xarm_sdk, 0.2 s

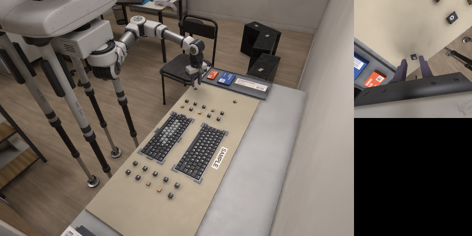R 556 321 51, 0 0 -100, -60 -80 0, 32. Base. Camera 921 -640 807, -33 62 -71, 91 42 -5
arm.set_servo_cartesian([556.0, 320.9, 51.1, 179.8, -0.2, -37.2])
arm.set_gripper_position(247)
base.move(0.0, 0.0, 0.0)

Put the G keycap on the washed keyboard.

arm.set_servo_cartesian([555.6, 320.7, 46.6, 179.9, -0.2, -36.8])
